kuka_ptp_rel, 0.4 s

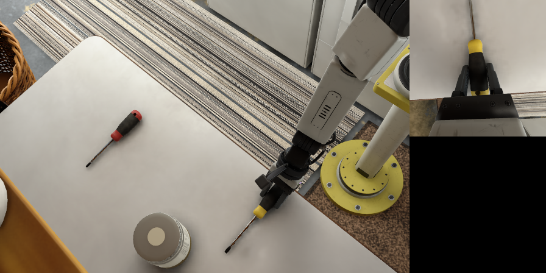R joints 17 34 131 154 24 10, 533 -97 20, 63 0 -78, 0 -100 0, 33. Camera 719 50 927, -20 -38 -90, -68 72 -15

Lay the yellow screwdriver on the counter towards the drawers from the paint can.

PTP_REL {A1 0.33, A2 -5.17, A3 0.29, A4 -2.95, A5 -7.04, A6 11.88}
GRIP(22.7)
